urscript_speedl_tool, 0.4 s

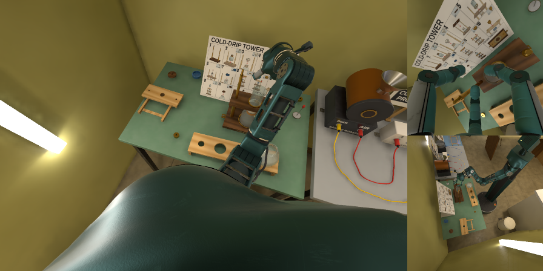R 231 463 514, 4 84 54, -6 55 -84, 40, tips 0 -28 152, 24 14 152, -25 14 152. Base. Camera 1509, 0 88 47, 100 0 0

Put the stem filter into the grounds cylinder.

speedl(in_tool([0.001, 0.000, 0.000, 0.00, 0.00, 0.00]), a=5)
rq_move(192)
set_thumb([0.000, 0.002, 0.000])
set_index([0.001, 0.002, 0.000])
set_middle([0.000, -0.002, 0.001])
set_base([0.179, -0.010, -0.278])
